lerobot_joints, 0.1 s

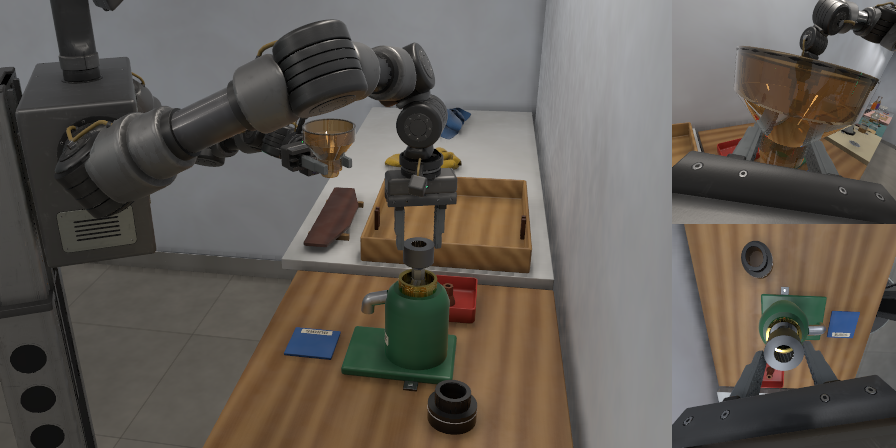R joints 123 32 -126 94 -71 26 -109, 557 -303 1020, 0 0 -100, -98 22 0, 52. L joints 43 39 -50 122 -22 -5 -116, 506 23 1050, 34 -94 0, -94 -34 0, 50. Torso joints 702. Base. Camera 134 -1313 1553, 24 88 -42, 96 -28 -2
{"right_j1.pos": 123.0, "right_j2.pos": 32.1, "right_j3.pos": -125.9, "right_j4.pos": 94.5, "right_j5.pos": -70.8, "right_j6.pos": 26.2, "right_j7.pos": -109.4, "right_grip.pos": 47, "left_j1.pos": 43.0, "left_j2.pos": 39.2, "left_j3.pos": -50.1, "left_j4.pos": 122.1, "left_j5.pos": -21.8, "left_j6.pos": -5.3, "left_j7.pos": -116.0, "left_grip.pos": 46, "t1.pos": 701.6, "forward.pos": 0.0, "left.pos": 0.0, "turn_left.pos": 0.0}

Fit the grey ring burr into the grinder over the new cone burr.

{"right_j1.pos": 122.4, "right_j2.pos": 32.3, "right_j3.pos": -125.8, "right_j4.pos": 95.1, "right_j5.pos": -70.3, "right_j6.pos": 25.3, "right_j7.pos": -109.4, "right_grip.pos": 37, "left_j1.pos": 42.9, "left_j2.pos": 39.3, "left_j3.pos": -50.1, "left_j4.pos": 122.3, "left_j5.pos": -21.8, "left_j6.pos": -5.3, "left_j7.pos": -116.0, "left_grip.pos": 36, "t1.pos": 701.8, "forward.pos": -0.1, "left.pos": 0.0, "turn_left.pos": 0.0}
